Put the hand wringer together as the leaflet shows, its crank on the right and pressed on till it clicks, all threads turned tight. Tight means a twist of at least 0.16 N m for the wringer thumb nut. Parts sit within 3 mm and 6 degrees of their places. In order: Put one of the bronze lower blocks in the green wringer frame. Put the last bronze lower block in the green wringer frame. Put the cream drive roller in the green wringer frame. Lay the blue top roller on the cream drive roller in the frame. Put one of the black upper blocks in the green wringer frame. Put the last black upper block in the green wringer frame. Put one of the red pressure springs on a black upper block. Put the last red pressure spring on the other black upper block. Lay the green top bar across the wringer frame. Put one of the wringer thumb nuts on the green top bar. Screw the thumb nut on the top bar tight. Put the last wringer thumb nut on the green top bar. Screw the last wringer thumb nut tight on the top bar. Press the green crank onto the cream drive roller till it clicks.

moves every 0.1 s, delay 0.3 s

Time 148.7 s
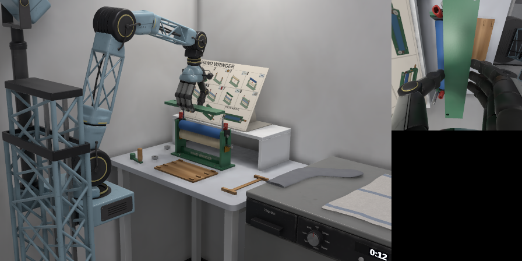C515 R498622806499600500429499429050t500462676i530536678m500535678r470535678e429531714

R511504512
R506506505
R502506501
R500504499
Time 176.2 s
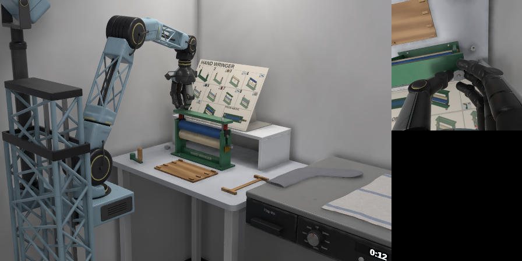C515 R486629841498600503447496585022t500481675i530508675m500526679r470510675e436540738

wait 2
Rt500514494
R499500501t500507498m500491498
R498499501500502500500t500499500m500499500
R498499502i500501500m500501500r500501500
hold
Rt500500499i500502500m500501499r500502500
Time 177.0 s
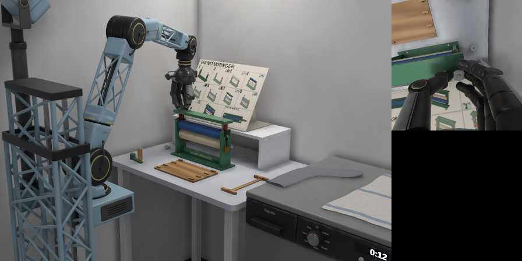C515 R486629841498600503447496585023t500481675i530508675m500527679r470510675e436540738

Rt500500499i500503500m500502500r500503500
Rt500496500i500507501m500505500r500507501
Rt500491499i500516502m500507499r500514502
Rt500488500i500517503r500515503
Rt500491500i500514502m500503499r500512502
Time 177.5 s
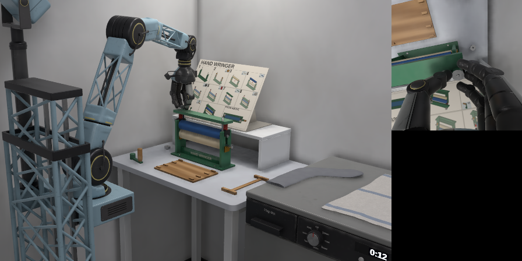C515 R485629842498600503448496586027t500477676i530509674m500528679r470511675e436540738

Rt500496501m500499500r500507502
Rt500500501i500504501r500504501
Rt500501500m500497500
Rm500497500
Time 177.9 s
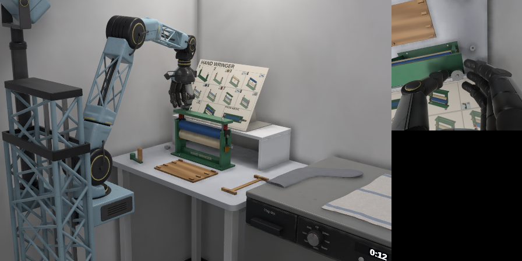C515 R485629842498600503448496585043t500468675i530526677m500534678r470526677e436540738

hold
R500499500
R500496500
R499492499
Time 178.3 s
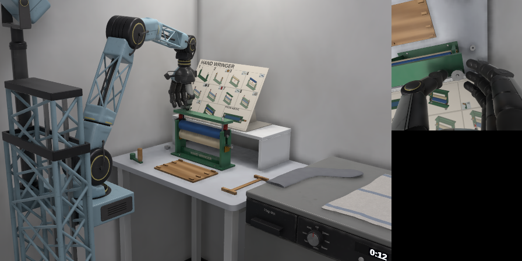C515 R485629842498600503448496586040t500467676i530529678m500531678r470529678e436540738

R498488500500499500500
R495484501500497500500i500501500r500501500
R486489503500490500500t500499500m500501500
R474498505500482499500
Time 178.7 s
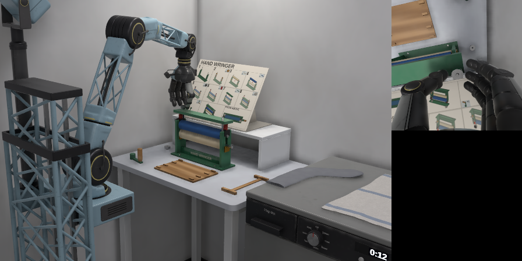C515 R485627842498600503448496585039t500468676i530529678m500530678r470529678e435540738

R464507507500475499500i500501500r500501500
R456512509500470500500
R456515509500468500500
R458518509500470500500
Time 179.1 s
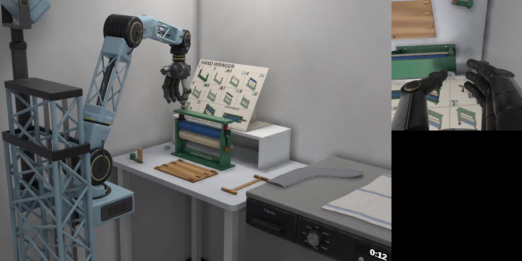C515 R477624843498600503433496574040t500467676i530530678m500531678r470530678e434539737

R469523509500477500500
R484530508500486501500
R497541508500493501500
R505550509
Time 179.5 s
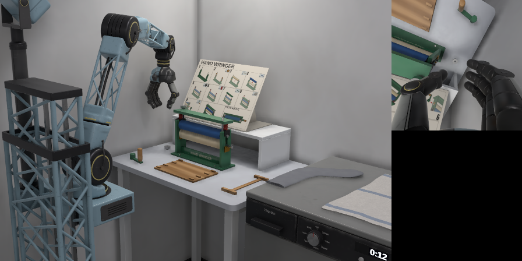C515 R459631847497600501408497538041t500467676i530531678m500531678r470531678e431538737

R509557509
R511560509
R510555509
R509546508
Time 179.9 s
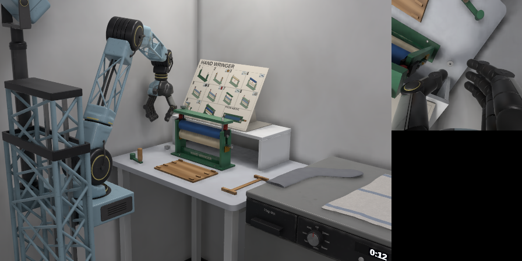C515 R458649851497600501404496529041t500467676i530531678m500531678r470531678e434542743

R509532506
R509520505
R507510504
R505505503
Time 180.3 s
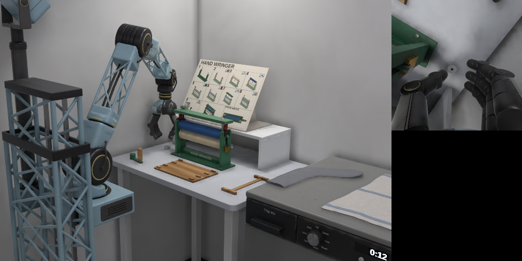C515 R462671855496600501404496529041t500467676i530531678m500531678r470531678e441549753

R504502501
R502500500
hold
hold
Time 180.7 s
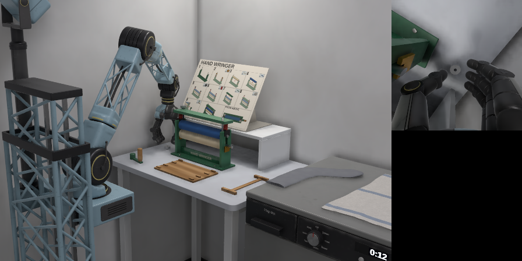C515 R465675856496600501404496529041t500467676i530531678m500531678r470531678e443552756

R501507499
R501515498
R501516499
R500511499t500501500i500498500m500498500r500498500
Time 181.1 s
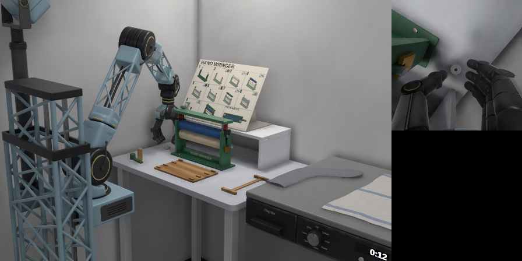C515 R465676856497600501404496529041t500467676i530531678m500531678r470531678e444552756

R500508499t500505500i500495500m500494500r500494500
R500505500t500508500i500491500m500491500r500491500
R500502500t500511500i500489500m500489500r500489500
Rt500512500i500489500m500489500r500493500
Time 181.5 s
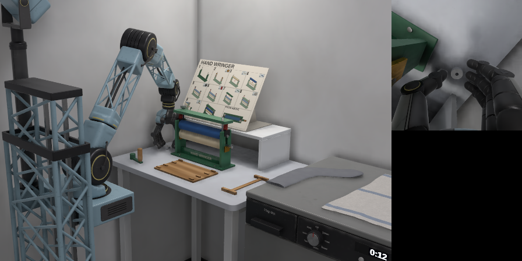C515 R465682856496600501404496529040t500467676i530530678m500530678r470530678e445554758

Rt500503500i500495500m500499500r500494500
R500501500i500499500m500497499r500499500
Rt500504498i500500499m500495498r500498499
Rt500508497i500498498m500492497r500497498
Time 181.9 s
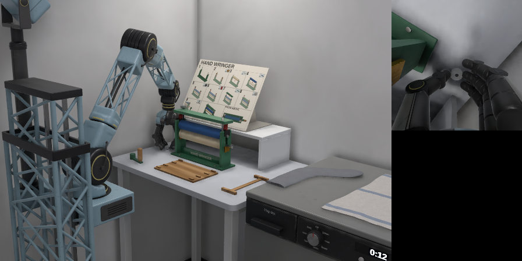C515 R465682856497600501404496529024t500475676i530519678m500523679r470520678e445554759

Rt500510496i500496498m500491497r500496498
Ri500497499
hold
Rt500508498
